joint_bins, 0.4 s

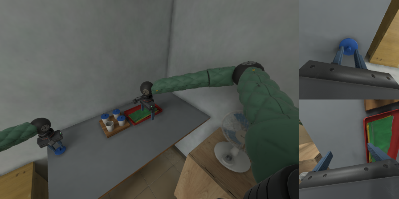R joints 93 52 -109 109 -94 73 -46, 738 -263 165, 0 0 -100, 97 23 0, 110. L joints 74 53 -96 96 77 -72 58, 782 342 40, 0 0 -100, -23 97 0, 32. Torso joints 853. Base. Camera 147 -33 743, 75 -31 -58, -38 -92 0

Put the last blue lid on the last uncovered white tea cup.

128 128 128 128 128 128 128 255 128 128 128 128 128 128 128 74 128 128 128 128
